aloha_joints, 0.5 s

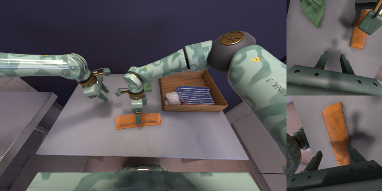R joints 106 -1 -120 87 -82 78 -43, 381 26 877, -31 -4 -95, 95 8 -31, 80. L joints 115 51 -120 116 107 -64 -6, 468 198 938, 15 -22 -96, -99 -8 -14, 40. Torso joints 308. Base. Head 0 52. Camera 153 0 1336, 62 0 -79, 0 -100 0
[2.004, 0.898, -2.092, 2.030, 1.875, -1.123, -0.103, 0.36, 1.848, -0.011, -2.103, 1.510, -1.434, 1.364, -0.758, 0.73, 0.308, 0.000, 0.000, 0.000, 0.000, 0.908]

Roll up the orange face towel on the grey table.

[2.004, 0.898, -2.092, 2.030, 1.874, -1.123, -0.103, 0.36, 1.818, -0.038, -2.181, 1.611, -1.629, 1.147, -0.473, 0.75, 0.308, 0.000, 0.000, 0.000, 0.002, 0.907]
